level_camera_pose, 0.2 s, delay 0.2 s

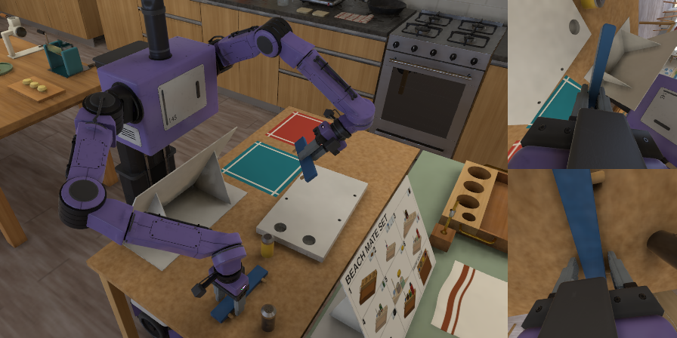R -59 911 595, 0 100 0, 78 0 -63, 57. L 163 708 969, -71 70 -7, -70 -71 -5, 18. Base. Camera 1724, 0 61 79, 100 0 0
R485728399500600500578500437057 L541677492429570493430429495018 B500500500

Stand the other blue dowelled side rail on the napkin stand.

R485728399500600500578500437017 L541677492429570493430429495000
